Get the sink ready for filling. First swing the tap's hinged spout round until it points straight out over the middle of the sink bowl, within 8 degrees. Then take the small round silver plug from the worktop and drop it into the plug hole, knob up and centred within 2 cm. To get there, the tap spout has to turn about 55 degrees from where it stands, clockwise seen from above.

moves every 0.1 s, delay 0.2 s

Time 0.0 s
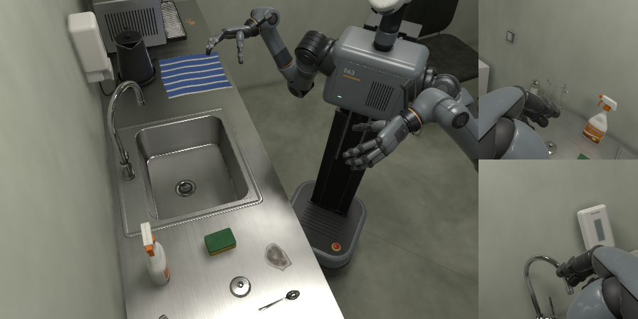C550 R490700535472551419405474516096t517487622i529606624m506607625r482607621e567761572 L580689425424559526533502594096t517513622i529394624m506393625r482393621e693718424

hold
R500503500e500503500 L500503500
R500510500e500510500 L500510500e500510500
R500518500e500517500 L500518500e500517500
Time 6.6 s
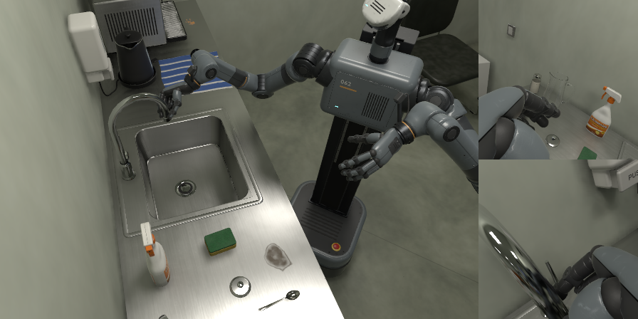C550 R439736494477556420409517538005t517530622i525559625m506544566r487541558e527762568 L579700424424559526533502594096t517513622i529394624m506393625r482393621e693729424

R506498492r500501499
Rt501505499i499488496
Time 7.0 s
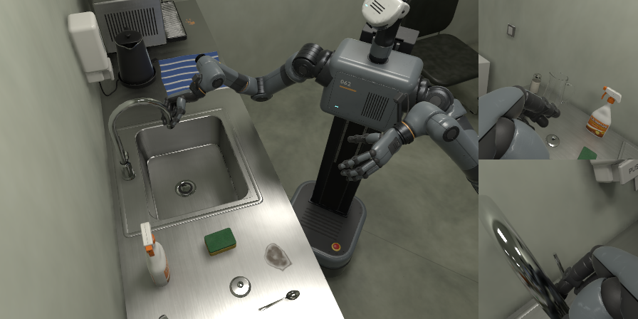C550 R442736487473556422411517543004t517531623i525558625m506545564r486542557e525763565 L579700424424559526533502594096t517513622i529394624m506393625r482393621e693729424

Rt500501500i499494498
Rt500501500i500498500
Rt500501500i500501500
Rt500499500
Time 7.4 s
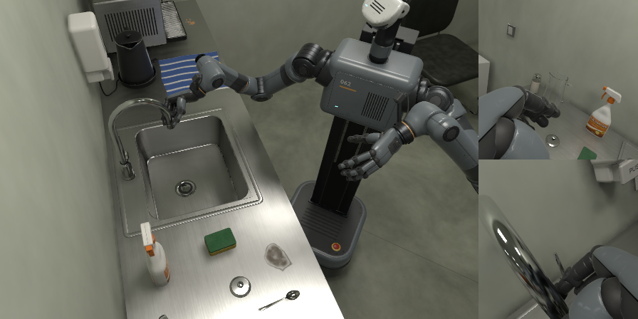C550 R442736487473556421411517543006t517530623i525559625m506545564r486543556e525763565 L579700424424559526533502594096t517513622i529394624m506393625r482393621e693729424

Rt500498500i500500499
R500500500t500497500i500500499
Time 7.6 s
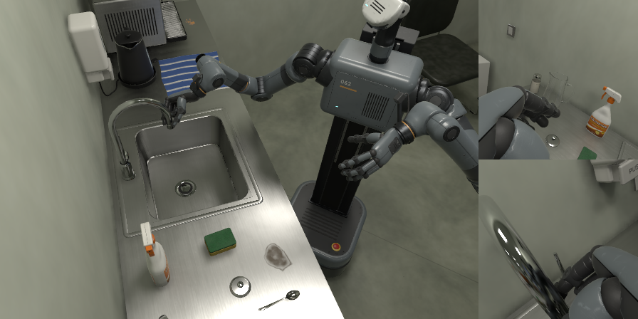C550 R443736487473556421411517543007t517530623i525562626m506545564r486543556e525763565 L579700424424559526533502594096t517513622i529394624m506393625r482393621e693729424

Rt500494500i500505499m500500502r500499502
Rt500488500i501513499m500499505r500499505
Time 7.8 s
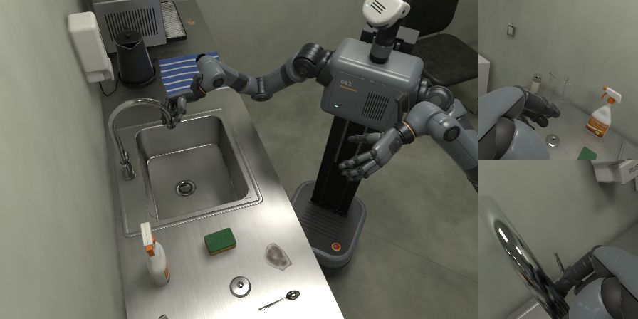C550 R443736487473556421411517542008t517529623i525563626m506545564r486543556e525763565 L580700424424559526533502594096t517513622i529394624m506393625r482393621e693729424

Rt500484501i502520499m500498507r500497506
Rt500488501i501513500m500499508r500498506
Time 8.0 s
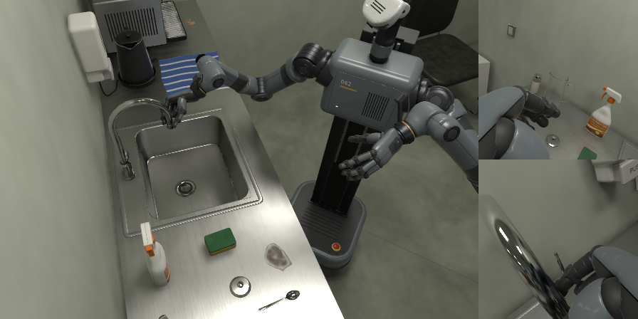C550 R443736487473556421411517542012t517526623i525565625m506545565r487542557e525763565 L580700424424559526533502594096t517513622i529394624m506393625r482393621e693729424

Rt500495500i500505500r500499505
Rm500500504r500500504
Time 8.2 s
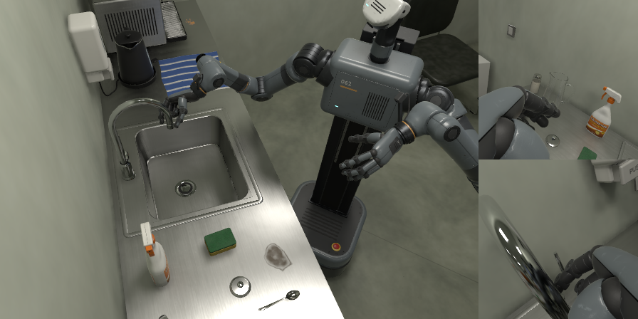C550 R443736487473556421411517542028t517516624i526578625m506544569r487540561e525763565 L580700425424559526533502594096t517513622i529394624m506393625r482393621e693729424

Rm500500502
hold
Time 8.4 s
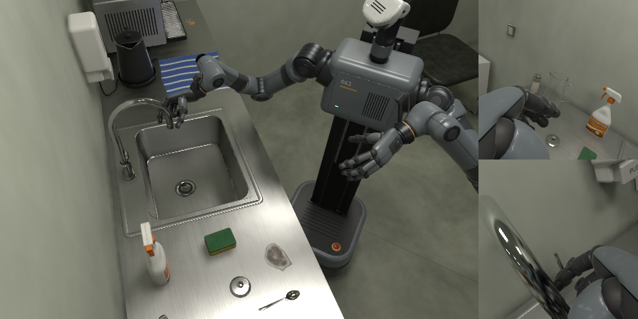C550 R443736487473556421411517542032t517513624i527580625m506544573r487540564e525763565 L580700424424559526533502594096t517513622i529394624m506393625r482393621e693729424

R500499501r500500501
R503494508t500499500
R506489516
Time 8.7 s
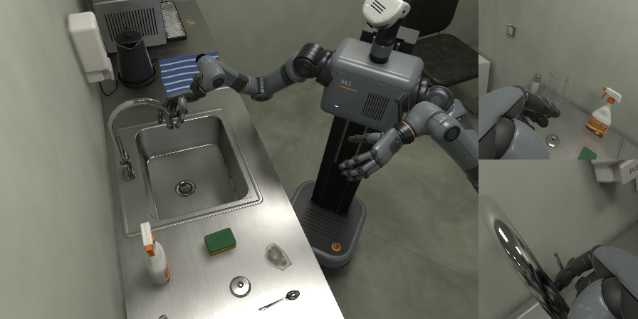C550 R443736487473556421411517542031t517514623i526579625m506543574r487540566e525763565 L580700425424559526533502594096t517513622i529394624m506393625r482393621e693729424

R509482526
R512477531e503496512
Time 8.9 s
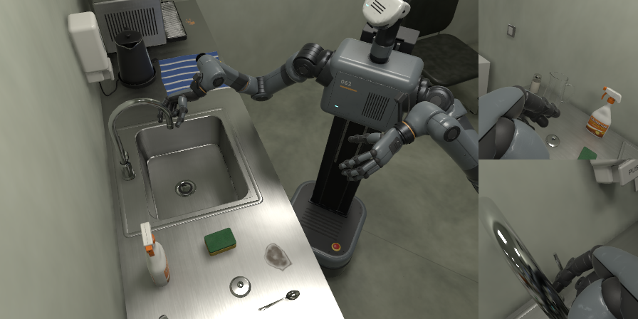C550 R443735488473556421411517542031t517514623i526579625m506544575r487540566e525762566 L580700424424559526533502594096t517513622i529394624m506393625r482393621e693729424

R519476521502496500500e501495509
R524481504504492501500e497494507
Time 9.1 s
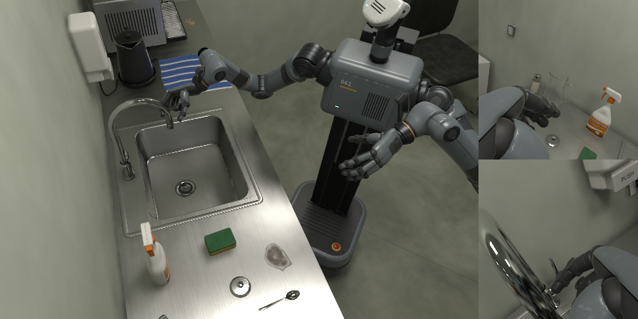C550 R445731494473556422411517542031t517514623i526579625m506544575r487540567e526761569 L579700424424559526533502594096t517513622i529394624m506393625r482393621e693729424

R522493480505489501500e493495501
R518505460505488501500e489496493
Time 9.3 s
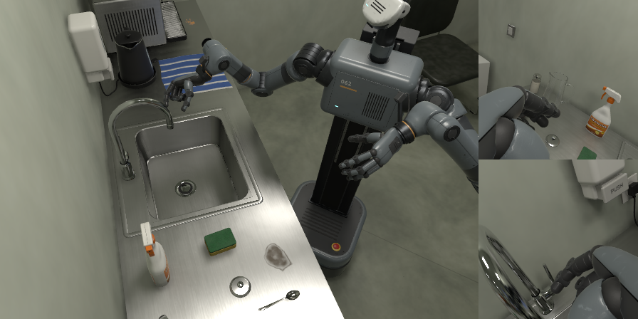C550 R449726499475557421410517541031t517513623i526579625m506544575r487540567e526760571 L580700425424559526533502594096t517513622i529394624m506393625r482393621e693729424

R515510452505488501500e487496489
R515512451505489501500e486496487
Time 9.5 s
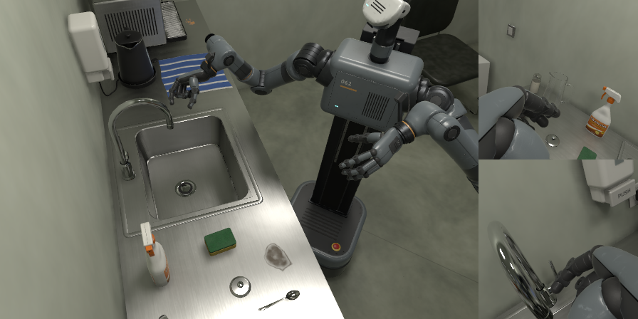C550 R455724496480559422407514534031t517513623i526579625m506544575r487540567e525759571 L580700425424559526533502594096t517513622i529394624m506393625r482393621e693729424

R515512452505489501500e485495485
R516511452505489502500e484494483
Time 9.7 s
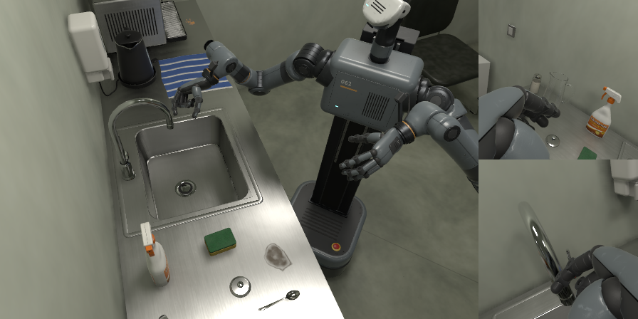C550 R458726485487562423404512526031t517513623i526579625m506544575r487540567e522758569 L580700424424559526533502594096t517513622i529394624m506393625r482393621e693729424

R516511452505488502500e483494480
R515511451505488501500e484494477
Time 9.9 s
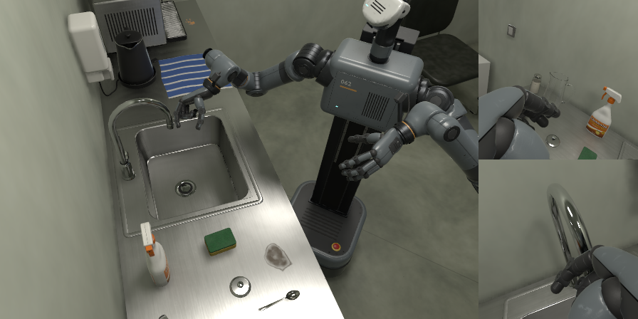C550 R462729475493565425402511518031t517513623i526579625m506544575r487540567e519757565 L580700424424559526533502594096t517513622i529394624m506393625r482393621e693729424

R515511451505489501500e484493474
R516511451504489501500e486493473
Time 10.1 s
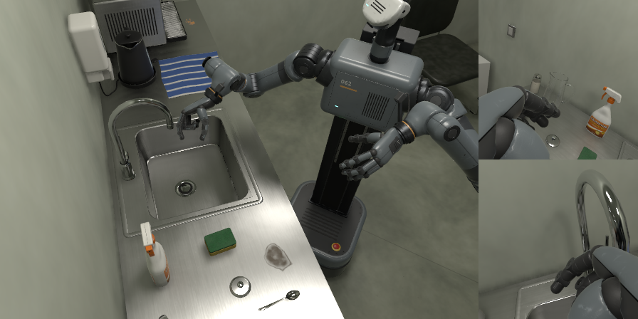C550 R466732464498568427401508510031t517513623i526579625m506544575r487540567e515756561 L580700425424559526533502594096t517513622i529394624m506393625r482393621e693729424

R516512451504488501500e487494470
R516511452505488502500e489494467
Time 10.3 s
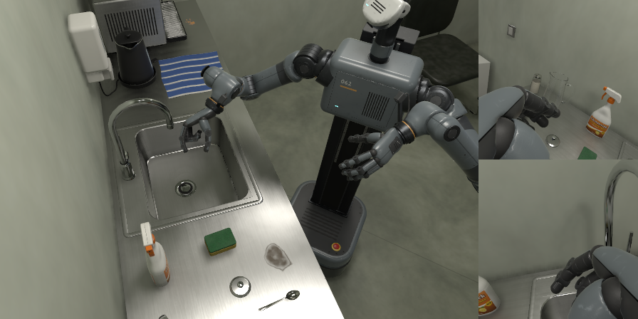C550 R469735453504571430400507502031t517513623i526579625m506544575r487540567e511754555 L580700424424559526533502594096t517513622i529394624m506393625r482393621e693729424

R516511451505489502500e491495465
R516511451504489501500e493494463
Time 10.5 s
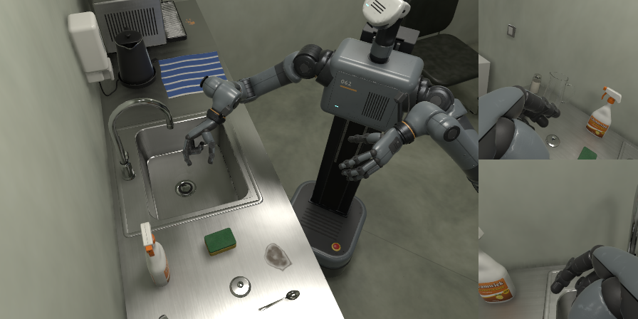C550 R473737443510574433400507493031t517513623i526579625m506544575r487540567e508753549 L580700424424559526533502594096t517513622i529394624m506393625r482393621e693729424

R516512451504489501500e495494462
R516512451505489501500e498494460
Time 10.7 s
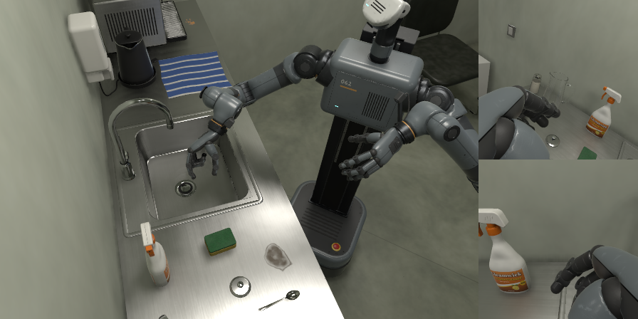C550 R477740432514577438401506485031t517513623i526579625m506544575r487540567e506751541 L580700425424559526533502594096t517513622i529394624m506393625r482393621e693729424

R516511450505488502500e501493459
R517511450504488502500e504492459
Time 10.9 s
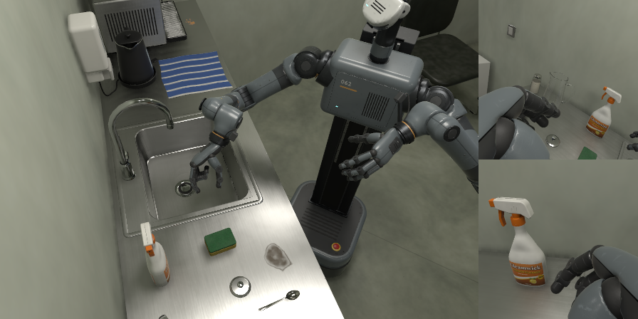C550 R480743422519579442403506477031t517513623i526579625m506544575r487540567e505750533 L580700424424559526533502594096t517513622i529394624m506393625r482393621e693729424

R517512450504489501500e506490458
R517512451505489501500e508489458
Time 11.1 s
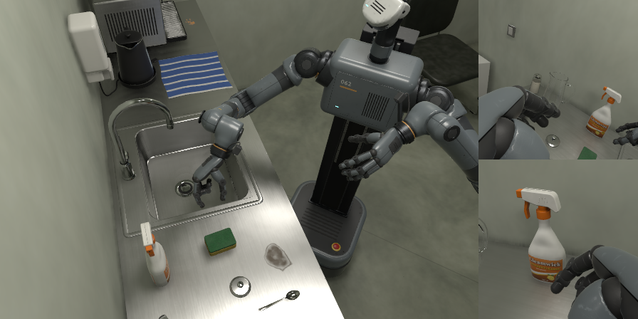C550 R484746411523582447405506469031t517513623i526579625m506544575r487540567e505748523 L580700425424559526533502594096t517513622i529394624m506393625r482393621e693729424

R518513451504489501500e507483460
R517516452504489501500e507479463
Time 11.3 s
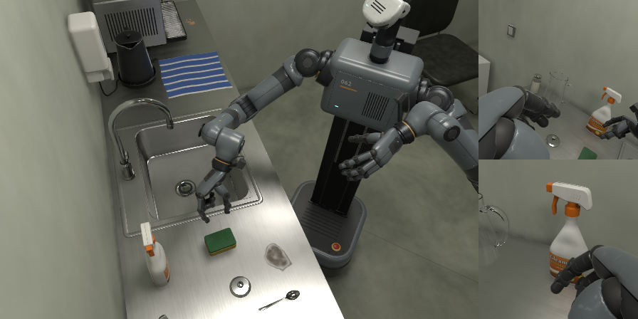C550 R488749401526584452408507461031t517513623i526579625m506544575r487540567e506746514 L580700424424559526533502594096t517513622i529394624m506393625r482393621e693729424

R516521455504490502500
R516526459503491502500
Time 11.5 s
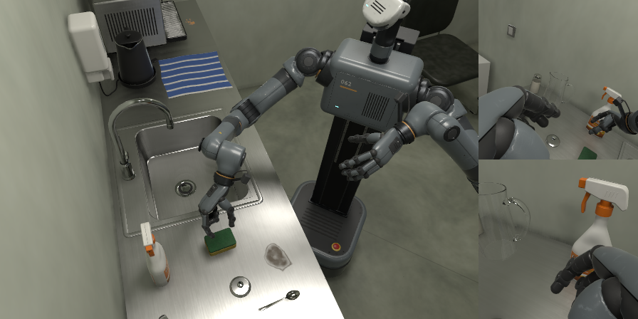C550 R492752390530586458412508453031t517513623i526579625m506544575r487540567e508742505 L580700424424559526533502594096t517513622i529394624m506393625r482393621e693729424

R516530465502493501500
R513532472502495501500e515489476
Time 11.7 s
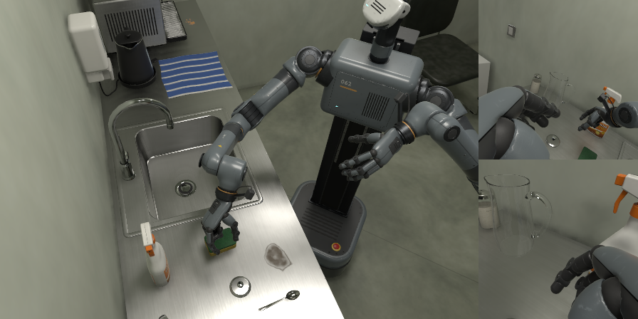C550 R495756380532588464416508447031t517513623i526579625m506544575r487540567e511738497 L580700424424559526533502594096t517513622i529394624m506393625r482393621e693729424

R508530483501497501500
R505524492
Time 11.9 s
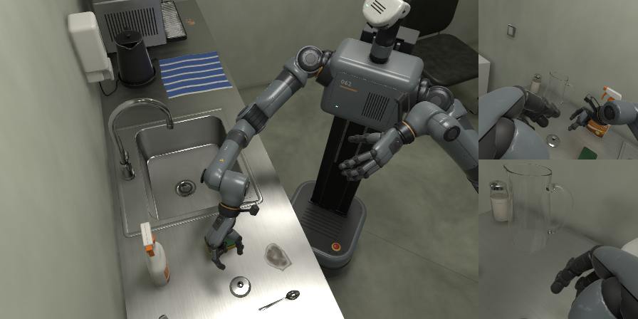C550 R498763372533589468419509442031t517513623i526579625m506544575r487540567e515735490 L580700424424559526533502594096t517513622i529394624m506393625r482393621e693729424

R503515497
hold
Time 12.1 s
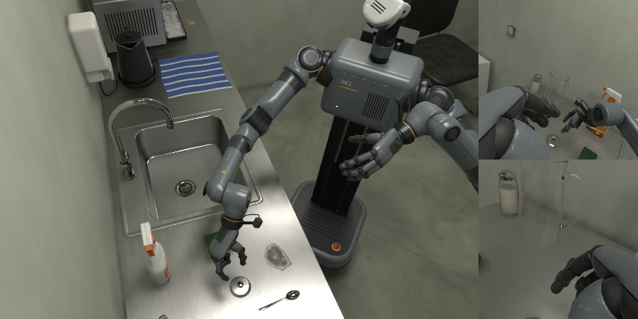C550 R500769368533589470421509440031t517513623i526579625m506544575r487540567e517733486 L580700424424559526533502594096t517513622i529394624m506393625r482393621e693729424

hold
R500500500
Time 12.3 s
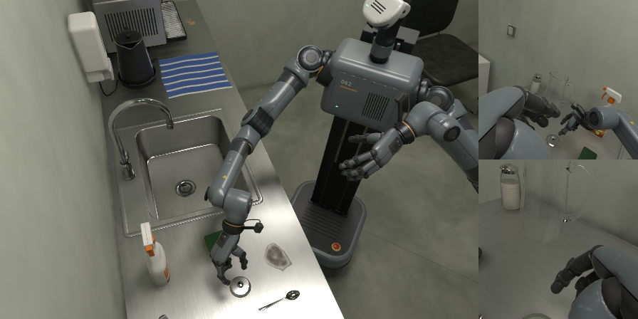C550 R501773367533589470421509440031t517513623i526579625m506544575r487540567e518734485 L580700424424559526533502594096t517513622i529394624m506393625r482393621e693729424

R500502500t500503500i500498500
R502510499t500505500i499495500
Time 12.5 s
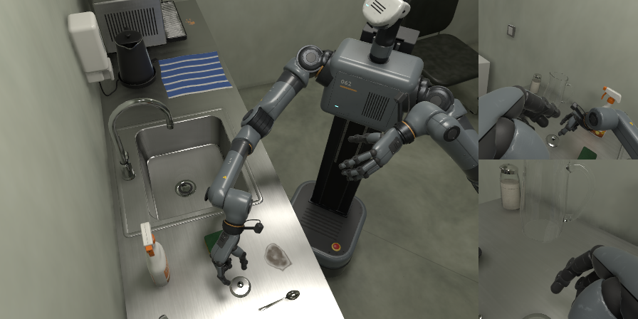C550 R501773367533589470421509440031t517513623i526579625m506544575r487540567e518734485 L580700425424559526533502594096t517513622i529394624m506393625r482393621e693729424

R505519497
R507525496t500504500i500496500
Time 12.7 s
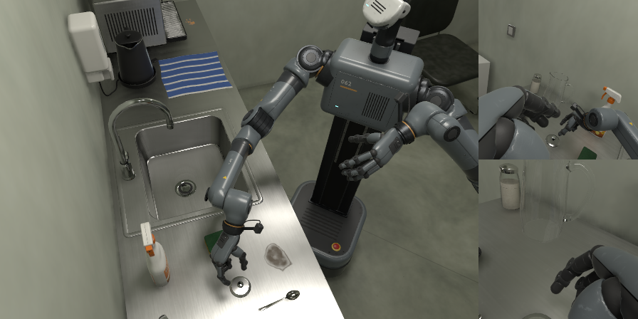C550 R501774367533589469421509440030t517514623i526578625m506544575r487540567e518734485 L580700424424559526533502594096t517513622i529394624m506393625r482393621e693729424

R508526496t500504500i500496500
R506522498i500496500
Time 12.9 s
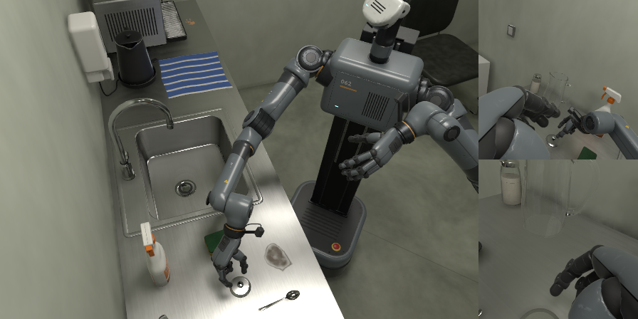C550 R502779367533589470421509440025t517518623i526575625m506544575r487540567e519735485 L580700425424559526533502594096t517513622i529394624m506393625r482393621e693729424

R504515499t500503500i500496500e502499497
Rt500504500i500496500
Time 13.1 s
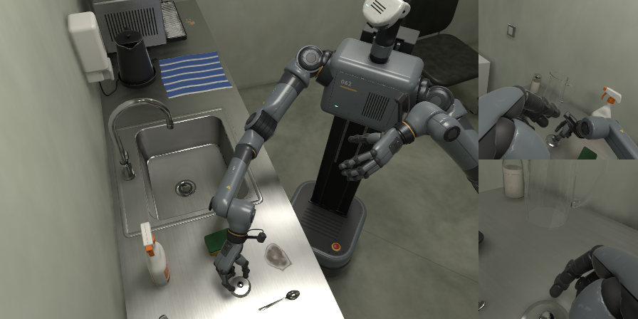C550 R504785366533589470421509440022t517520623i526573625m506544575r487540567e521736484 L580700424424559526533502594096t517513622i529394624m506393625r482393621e693729424

R500501500i500496500
Rt500504500i500496500
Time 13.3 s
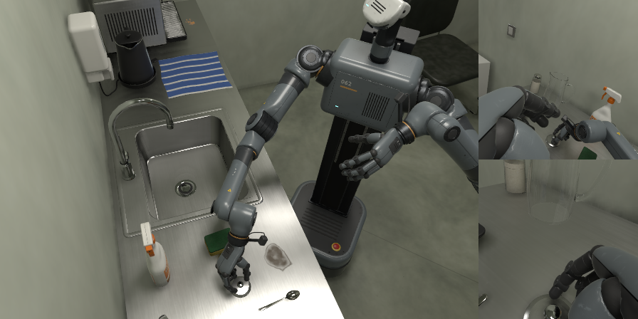C550 R505788366533589470421509440019t517521623i526570625m506544575r487540567e522736483 L580700424424559526533502594096t517513622i529394624m506393625r482393621e693729424

Rt500504500i500496500
Rt500504500i500496500
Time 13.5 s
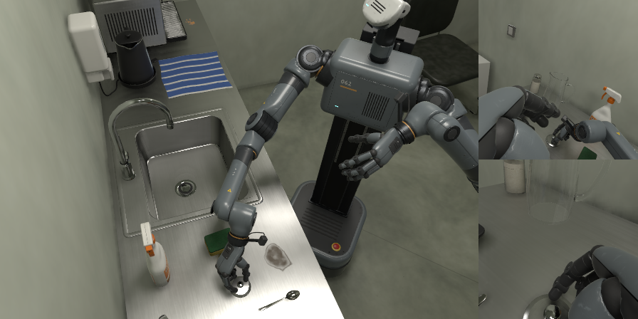C550 R505788366533589469421509440016t517523623i525568625m506544575r487540567e522736483 L580700425424559526533502594096t517513622i529394624m506393625r482393621e693729424

Rt500504500i500496500
Rt500504500i500496500
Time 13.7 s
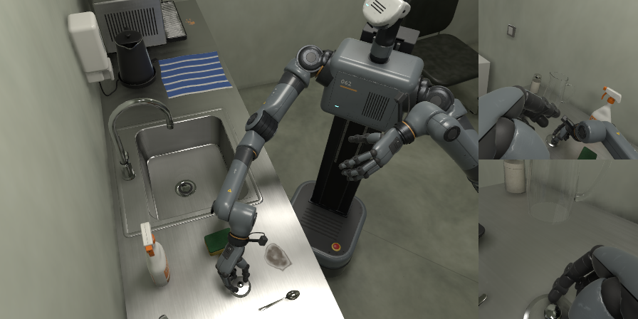C550 R505788365533589469421509440012t517526623i525565625m506544575r487540567e522736483 L580700424424559526533502594096t517513622i529394624m506393625r482393621e693729424

Rt500504500i500496500
Rt500504500i500501500
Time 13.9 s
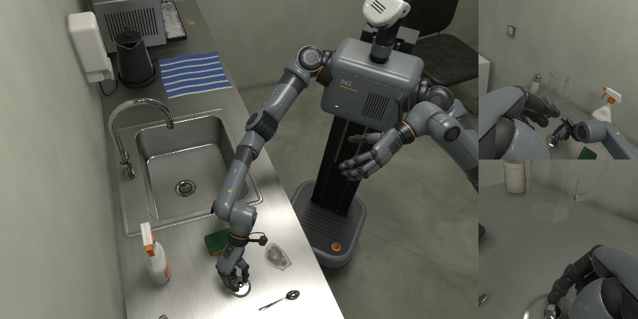C550 R505788365533589469421509440009t517528624i525563625m506544575r487540567e522736483 L580700424424559526533502594096t517513622i529394624m506393625r482393621e693729424

Rt500503499i500496499
R499498501t501508498i499490497m500500498r500501498
R497490505500501500500t502513496i499484495m500500497r500500497
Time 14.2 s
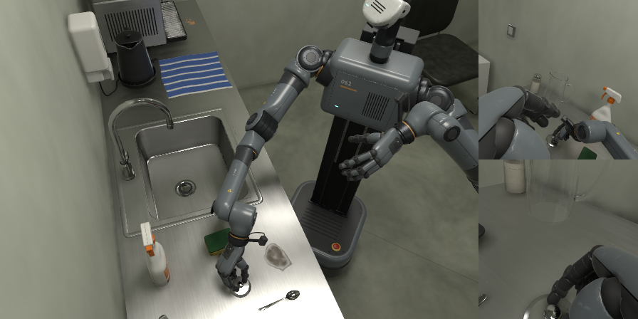C550 R505788365533589469421509440007t517529624i525563625m506544575r487540567e522736483 L580700424424559526533502594096t517513622i529394624m506393625r482393621e693729424

R494480511500503500500t502514495i499485494
R490473522500505500500t503516495i499485494m500500497r500500497
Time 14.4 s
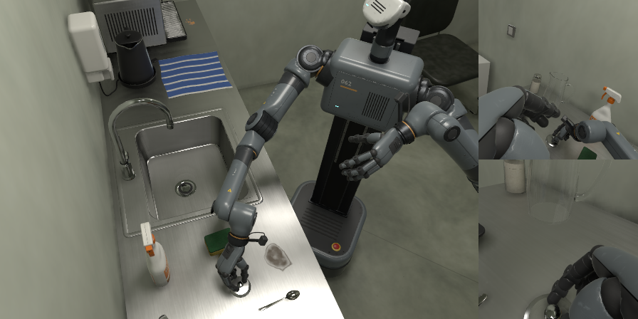C550 R505787366533589470421509440006t516530623i525562625m506544574r487540566e522736483 L580700424424559526533502594096t517513622i529394624m506393625r482393621e693729424

R486472533500506499500m500500497r500500497
R483479541500507499500i499486495m500500497
